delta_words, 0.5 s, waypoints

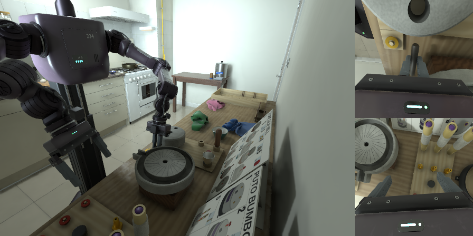R -236 319 361, 48 87 -13, -26 0 -97, 110. L -98 461 665, -12 97 -23, 87 0 -49, 15. Base. Camera 537, 0 42 91, 100 -1 0

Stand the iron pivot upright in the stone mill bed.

R right 0 tipaway 0 L right 35 up 46 away 74 ccw 19 close 15 B500500500
